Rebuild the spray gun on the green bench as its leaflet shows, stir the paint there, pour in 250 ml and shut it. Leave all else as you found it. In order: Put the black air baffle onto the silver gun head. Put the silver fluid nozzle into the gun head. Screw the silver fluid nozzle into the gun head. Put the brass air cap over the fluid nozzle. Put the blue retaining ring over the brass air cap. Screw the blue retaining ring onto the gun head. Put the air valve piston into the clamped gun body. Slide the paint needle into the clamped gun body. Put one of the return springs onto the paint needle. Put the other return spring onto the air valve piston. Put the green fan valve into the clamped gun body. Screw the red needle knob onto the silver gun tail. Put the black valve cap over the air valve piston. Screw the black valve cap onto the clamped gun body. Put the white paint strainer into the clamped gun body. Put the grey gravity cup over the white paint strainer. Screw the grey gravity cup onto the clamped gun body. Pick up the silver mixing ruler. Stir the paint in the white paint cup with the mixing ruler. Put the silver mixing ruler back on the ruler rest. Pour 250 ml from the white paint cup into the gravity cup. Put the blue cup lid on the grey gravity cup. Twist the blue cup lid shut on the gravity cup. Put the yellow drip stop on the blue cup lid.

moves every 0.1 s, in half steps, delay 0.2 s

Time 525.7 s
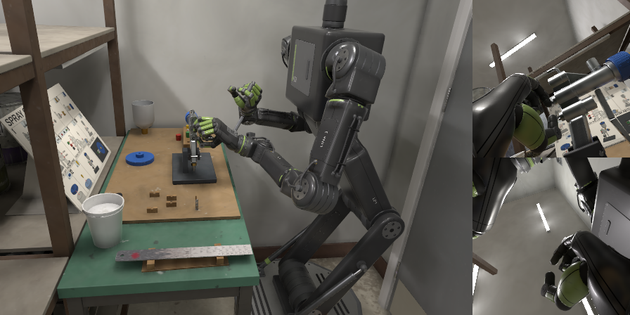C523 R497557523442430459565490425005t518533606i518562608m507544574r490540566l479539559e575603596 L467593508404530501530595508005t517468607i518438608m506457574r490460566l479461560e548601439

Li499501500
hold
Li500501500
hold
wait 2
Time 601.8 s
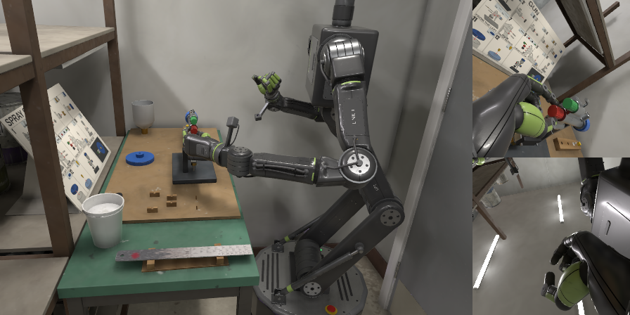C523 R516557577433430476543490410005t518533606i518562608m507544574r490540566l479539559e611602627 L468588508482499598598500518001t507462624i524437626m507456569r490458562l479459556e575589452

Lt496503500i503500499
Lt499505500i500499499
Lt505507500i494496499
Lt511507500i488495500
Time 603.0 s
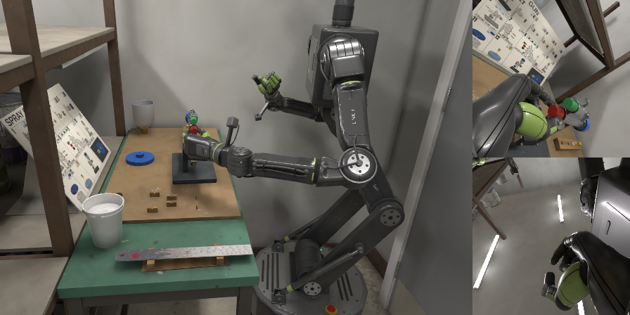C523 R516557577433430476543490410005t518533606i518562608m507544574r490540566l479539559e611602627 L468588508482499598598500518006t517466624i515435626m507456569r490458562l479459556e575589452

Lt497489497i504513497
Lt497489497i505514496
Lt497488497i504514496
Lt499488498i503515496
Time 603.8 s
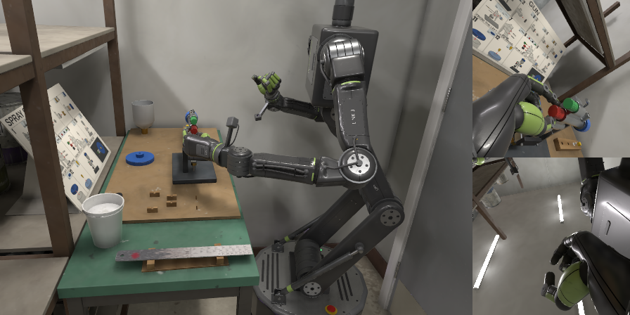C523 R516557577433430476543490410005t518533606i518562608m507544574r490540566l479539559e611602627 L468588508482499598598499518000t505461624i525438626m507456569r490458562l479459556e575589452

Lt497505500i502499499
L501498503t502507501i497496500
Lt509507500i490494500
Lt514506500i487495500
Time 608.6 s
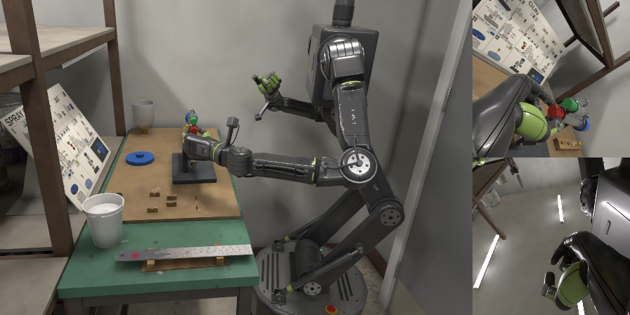C523 R516557577433430476543490410005t518533606i518562608m507544574r490540566l479539559e611602627 L468588508482499598598500518010t517469624i515433626m507456569r490458562l479459556e575589452

Lt497490498
Lt497490497i503513497
Lt497490497i504513497
Lt496489497i504514496
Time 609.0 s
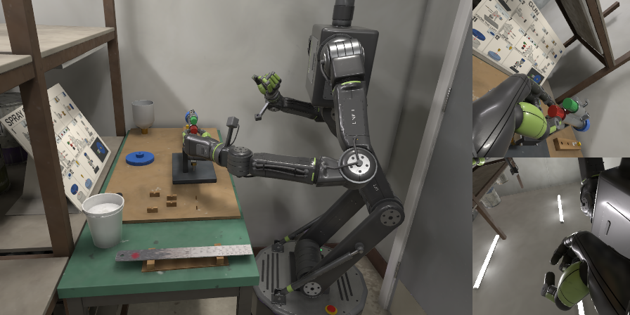C523 R516557577433430476543490410005t518533606i518562608m507544574r490540566l479539559e611602627 L468588508482499598598500518005t515466624i516435626m507456569r490458562l479459556e575589452

Lt496488497i504514496
Lt497487498i503515496
Lt499487498i502515496
hold
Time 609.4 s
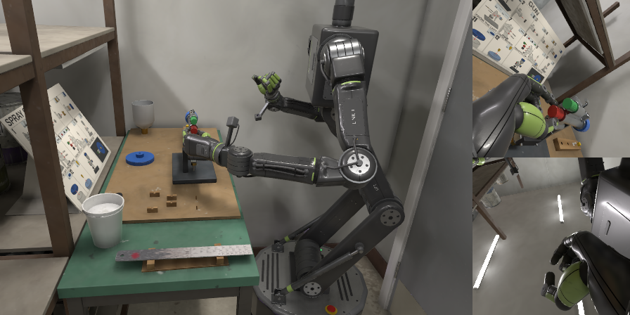C523 R516557577433430476543490410005t518533606i518562608m507544574r490540566l479539559e611602627 L468588508482499598598500518003t509464624i522436626m507456569r490458562l479459556e575589452

Lt497499500i503504499
Lt495502500i504501499
Lt496503500i503500499
Lt501506500i498497500
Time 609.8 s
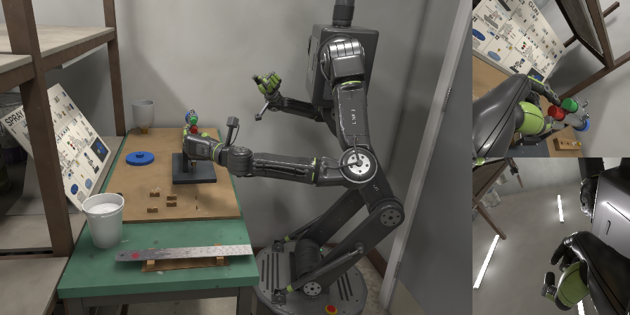C523 R516557577433430476543490410005t518533606i518562608m507544574r490540566l479539559e611602627 L468588508482499598598500518000t504461624i527438626m507456569r490458562l479459556e575589452

L501498503t508508500i492495500
Lt513507500i487495500
Lt513504500i489497500
Lt508498499i494503499
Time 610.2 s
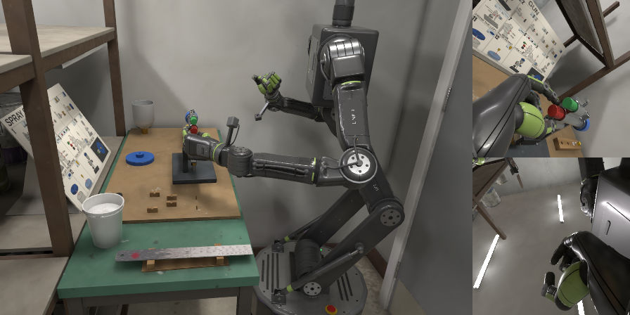C523 R516557577433430476543490410005t518533606i518562608m507544574r490540566l479539559e611602627 L468588508482499598598500518008t507468624i524434626m507456569r490458562l479459556e575589452

Lt503492498i499509498
Lt501488498i501513498
Lt498490498i502513498
Lt497491498
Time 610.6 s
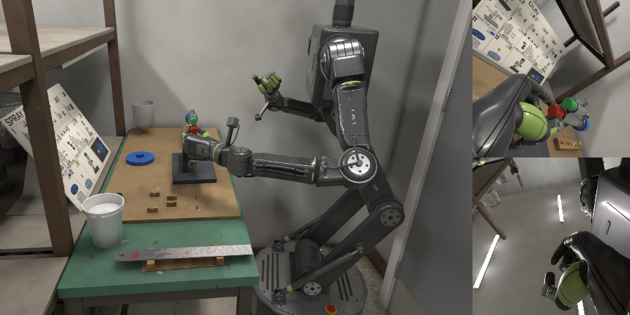C523 R516557577433430476543490410005t518533606i518562608m507544574r490540566l479539559e611602627 L468588508482499598598500518006t517466623i515434625m507456569r490458562l479459556e575589452

Lt497490497
Lt497490497i503513496
Lt497489497i504513496
Lt496488497i504514496
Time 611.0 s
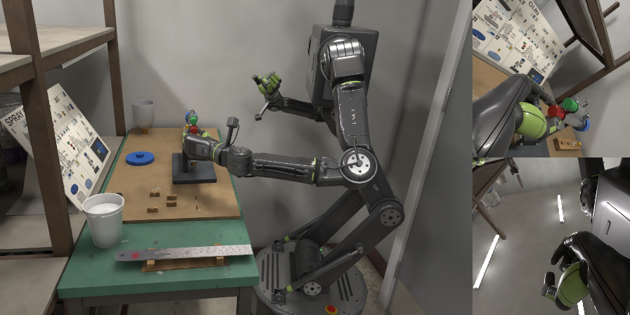C523 R516557577433430476543490410005t518533606i518562608m507544574r490540566l479539559e611602627 L468588508482499598598500518005t515465624i516435626m507456569r490458562l479459556e575589452

Li504514496
Lt498487498i502515496
Li501515496
Lt496499500i502505499
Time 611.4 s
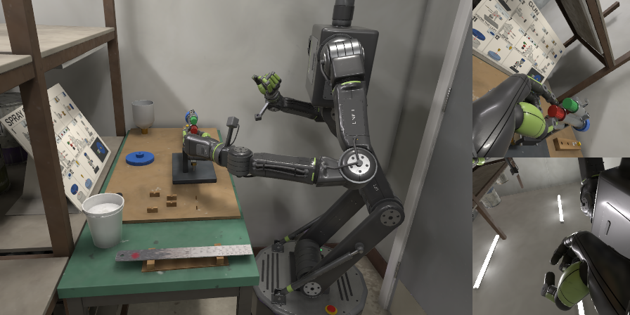C523 R516557577433430476543490410005t518533606i518562608m507544574r490540566l479539559e611602627 L468588508482499598598500518002t508463624i524436626m507456569r490458562l479459556e575589452

Lt496502500i503502499
Lt495503500i503501499
Lt499505500i500499499
Lt505507500i494496500
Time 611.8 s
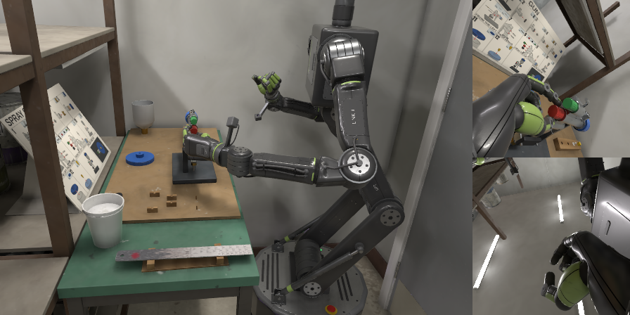C523 R516557577433430476543490410005t518533606i518562608m507544574r490540566l479539559e611602627 L468588508482499598598500518000t503462624i528438626m507456569r490458562l479459556e575589452

Lt512507500i489494500
L499498502t514505500i487496500
Lt510501500i492501500
Lt505494499i497507499
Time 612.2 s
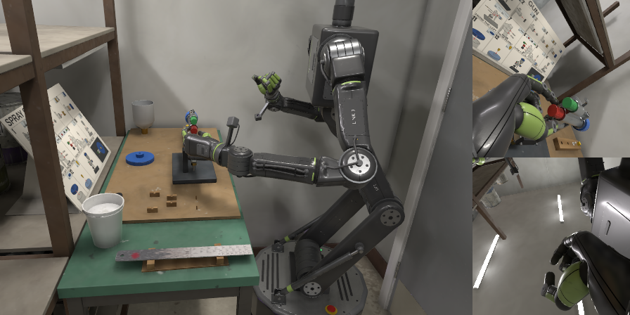C523 R516557577433430476543490410005t518533606i518562608m507544574r490540566l479539559e611602627 L468588508482499598598500518010t510469624i521432626m507456569r490458562l479459556e575589452

Lt501489498i501512498
Lt500488497i501514497
Lt498490498i502513497
Lt497490498
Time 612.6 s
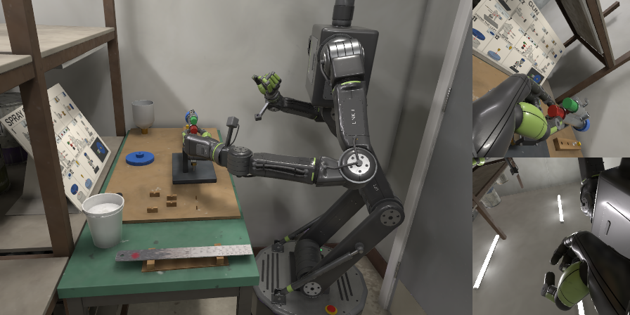C523 R516557577433430476543490410005t518533606i518562608m507544574r490540566l479539559e611602627 L468588508482499598598500518006t517466624i515435626m507456569r490458562l479459556e574589452

Lt496490498i503512497
Lt496489497i504513497
Lt497489497i505514497
Lt498488497i505514496
Lt499488498i503515496
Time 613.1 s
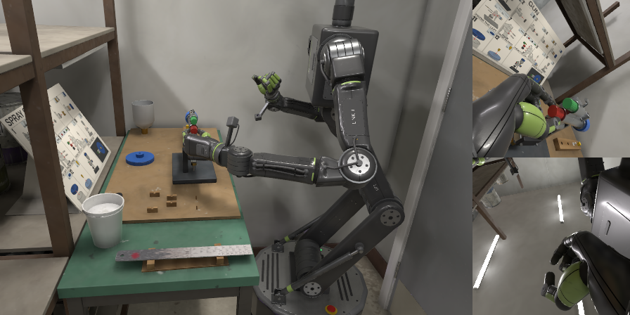C523 R516557577433430476543490410005t518533606i518562608m507544574r490540566l479539559e611602627 L468588508482499598598500518005t512465624i517435626m507456569r490458562l479459556e575589452

Lt500488498
Lt502488498i499514496
Lt496500500i502503499
Lt495503500i504501499
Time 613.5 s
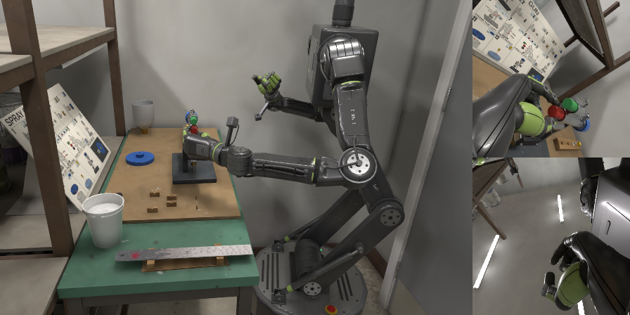C523 R516557577433430476543490410005t518533606i518562608m507544574r490540566l479539559e611602627 L468588508482499598598500518000t506462624i525438626m507456569r490458562l479459556e574589452

Lt497504500i503499499
Lt502506500i497497500
Lt510507500i491494500
Lt514507500i487495500
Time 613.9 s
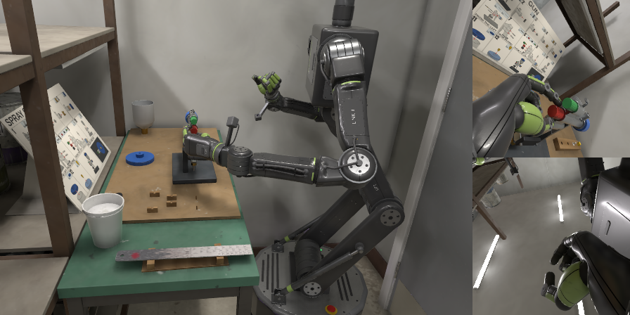C523 R516557577433430476543490410005t518533606i518562608m507544574r490540566l479539559e611602627 L468588508482499598598500518001t501463624i529438626m507456569r490458562l479459556e574589452

Lt512503500i490499500
Lt507497499i495504499
Lt502491498i499510498
Lt500488497i501513497
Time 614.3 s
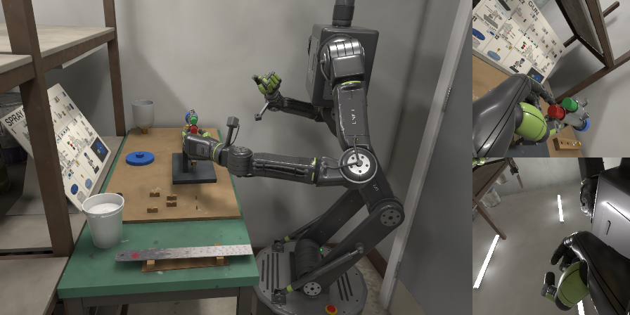C523 R516557577433430476543490410005t518533606i518562608m507544574r490540566l479539559e611602627 L468588508482499598598500518011t515470624i517432626m507456569r490458562l479459556e575589452

Lt498490498i502513498
Lt497491498i502512497
Lt497490498i503513497
Lt497490497i504513496
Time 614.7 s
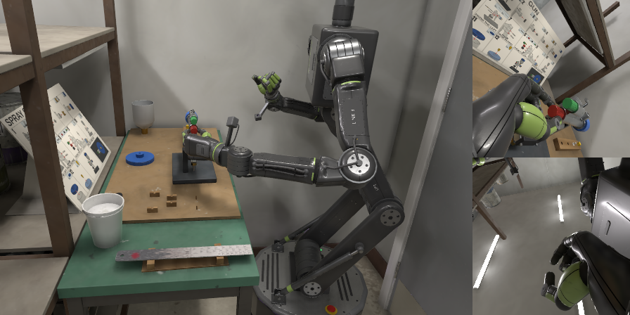C523 R516557577433430476543490410005t518533606i518562608m507544574r490540566l479539559e611602627 L468588508482499598598500518005t516466623i515435626m507456569r490458562l479459556e574589452

Lt496489497i504513496
Lt497488497i504514496
Lt497487498i503514497
Lt499487498i503515496
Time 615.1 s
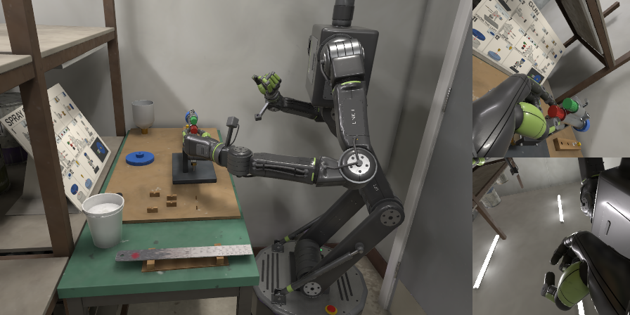C523 R516557577433430476543490410005t518533606i518562608m507544574r490540566l479539559e611602627 L468588508482499598598500518005t512465624i519435626m507456569r490458562l479459556e575589452

hold
Lt497499500i502504499
Lt496503500i503501499
Lt496504500i503500499
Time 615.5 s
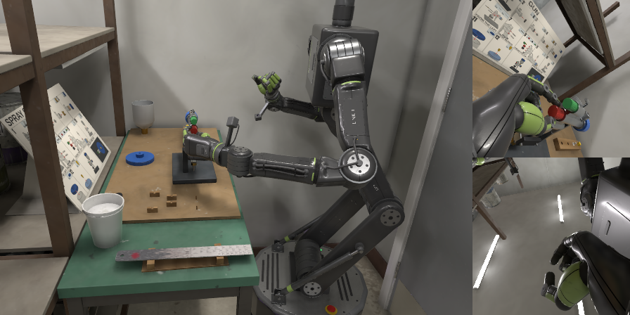C523 R516557577433430476543490410005t518533606i518562608m507544574r490540566l479539559e611602627 L468588508482499598598500518000t505461624i526438626m507456569r490458562l479459556e575589452

Lt500505500i499498499
Lt507507500i493495500
Lt513507500i488495500
Lt513505500i488497500
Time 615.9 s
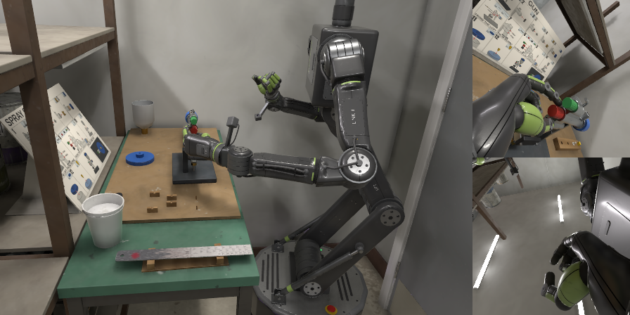C523 R516557577433430476543490410005t518533606i518562608m507544574r490540566l479539559e611602627 L468588508482499598598500518003t501464624i529437625m507456569r490458562l479459556e575589452

Lt509500500i493502500
Lt504493499i498508499
Lt501488498i501512498
Lt498489497i502513497
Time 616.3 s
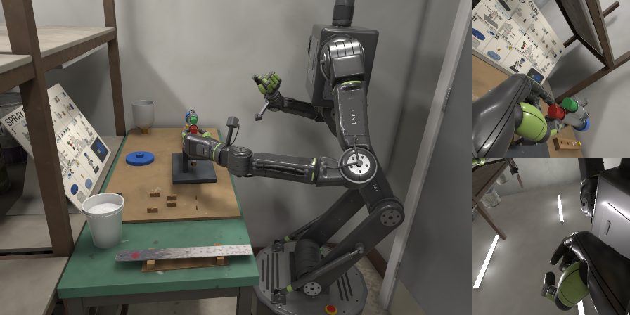C523 R516557577433430476543490410005t518533606i518562608m507544574r490540566l479539559e611602627 L468588508482499598598500518011t516470624i516432626m507456569r490458562l479459556e575589452

hold
Lt497490497i502512497
Lt497490498i503513497
Lt496489498i504513497
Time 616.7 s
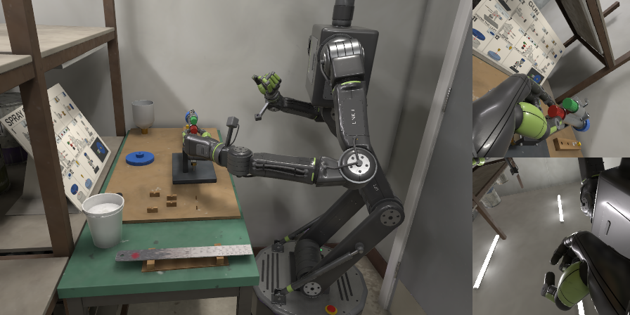C523 R516557577433430476543490410005t518533606i518562608m507544574r490540566l479539559e611602627 L468588508482499598598500518006t516466624i516435626m507456569r490458562l479459556e575589452

Lt496488497i504514496
Lt497488497i503514496
Lt498487497i502515496
Li502515496
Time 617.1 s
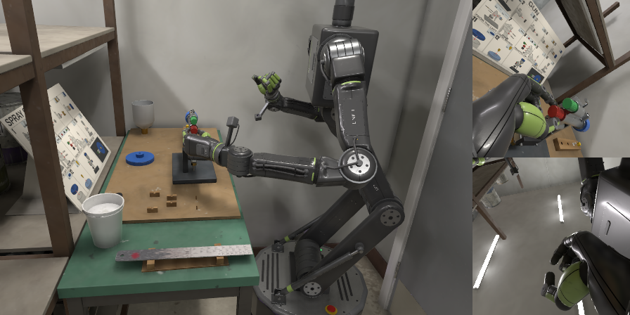C523 R516557577433430476543490410005t518533606i518562608m507544574r490540566l479539559e611602627 L468588508482499598598500518004t511465624i520435626m507456569r490458562l479459556e575589452

Lt496498500i503505499
Lt496501500i503503499
Lt495503500i503500499
Lt498504500i501499499
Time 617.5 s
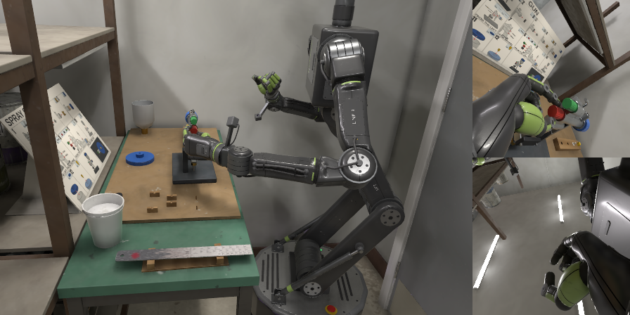C523 R516557577433430476543490410005t518533606i518562608m507544574r490540566l479539559e611602627 L468588508482499598598500518000t505461624i527438626m507456569r490458562l479459556e575589452

Lt504506500i496496500
Lt511507500i490494500
Lt514506500i487496500
Lt510502500i490500500
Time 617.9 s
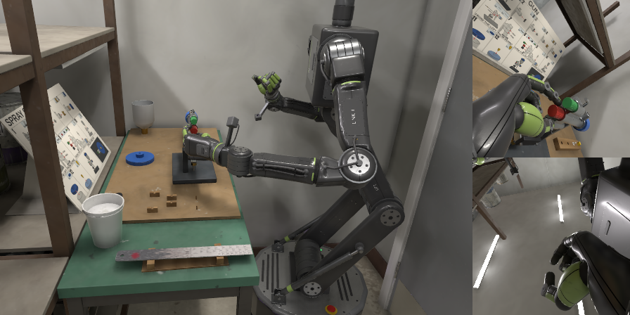C523 R516557577433430476543490410005t518533606i518562608m507544574r490540566l479539559e611602627 L468588508482499598598500518004t502465624i528436626m507456569r490458562l479459556e575589452

Lt506496499i496505499
Lt502490498i500511498
Lt501487498i502514498
Lt498490498i502513498
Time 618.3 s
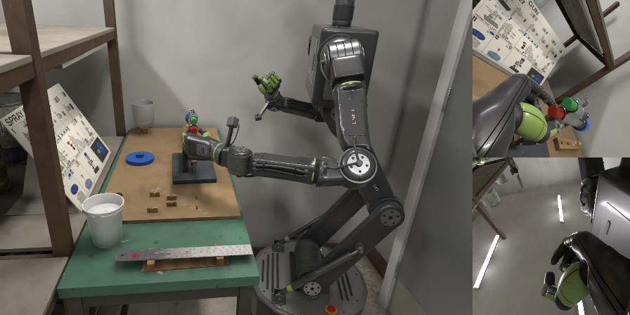C523 R516557577433430476543490410005t518533606i518562608m507544574r490540566l479539559e611602627 L468588508482499598598500518010t516469624i515433626m507456569r490458562l479459556e575589452

Lt497490498i502512497
Lt497490497i503512496
Lt496489497i504513496
Lt496489497i504513496
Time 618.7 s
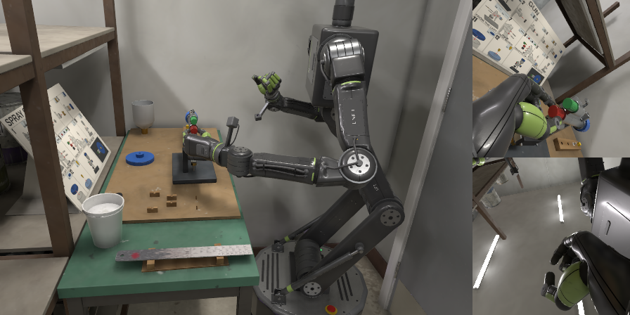C523 R516557577433430476543490410005t518533606i518562608m507544574r490540566l479539559e611602627 L468588508482499598598500518006t516466624i515435626m507456569r490458562l479459556e575589452

Lt497488497i504514496
Lt498487497i503515496
Lt499487498
Li500515496
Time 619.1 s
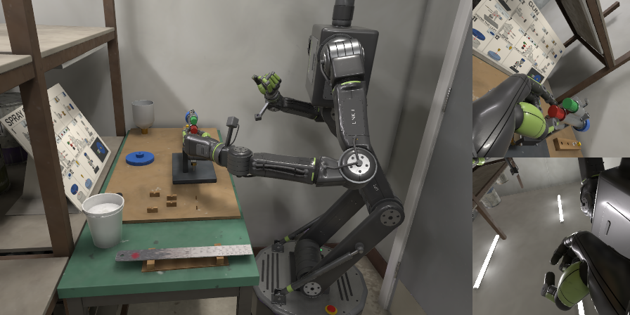C523 R516557577433430476543490410005t518533606i518562608m507544574r490540566l479539559e611602627 L468588508482499598598500518004t511465624i520435626m507456569r490458562l479459556e574589452

Lt497500500i502504499
Lt496503500i504501499
Lt497504500i503500499
Lt501506500i498497499
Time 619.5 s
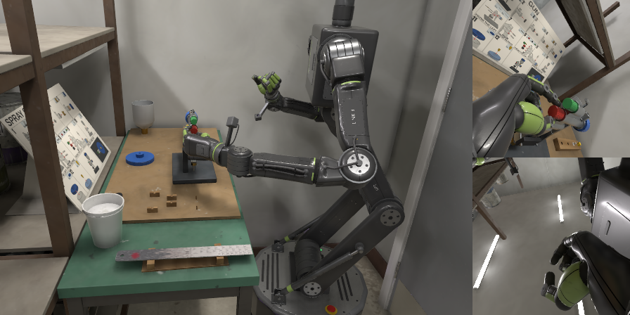C523 R516557577433430476543490410005t518533606i518562608m507544574r490540566l479539559e611602627 L468588508482499598598500518000t504460624i527439626m507456569r490458562l479459556e574589452

Lt508507500i492495500
Lt513507500i487495500
Lt513504500i489497500
Lt508499500i494503500
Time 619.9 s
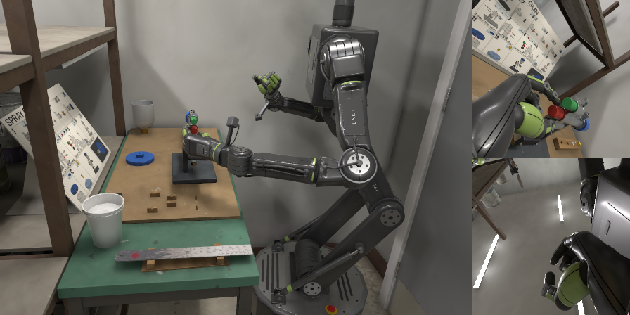C523 R516557577433430476543490410005t518533606i518562608m507544574r490540566l479539559e611602627 L468588508482499598598500518004t503465624i527436625m507456569r490458562l479459556e575589452

Lt503492499i499509499
Lt500488498i501513498
Lt498489498i502513498
Li502512497
